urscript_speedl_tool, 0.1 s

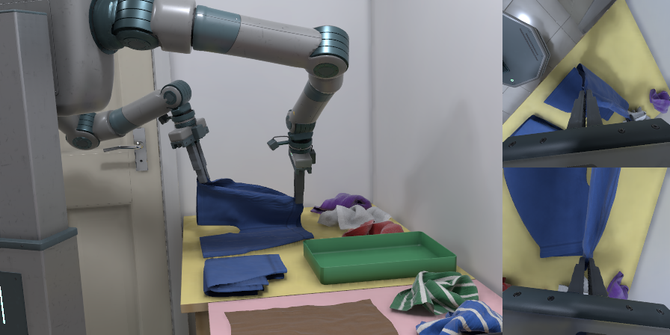R 127 403 1728, -3 95 31, -9 -32 94, 8. L -155 315 1671, 24 97 11, 48 -21 85, 4. Base. Camera 1267, -1 17 99, 100 5 0

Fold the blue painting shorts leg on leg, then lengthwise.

speedl(in_tool([-0.003, -0.052, 0.019, -0.14, -0.01, -0.01]), a=5) # right
rq_move(241) # right
speedl(in_tool([-0.024, -0.072, 0.068, -0.11, -0.09, 0.25]), a=5) # left
rq_move(253) # left
set_base([0.000, 0.000, 0.00])
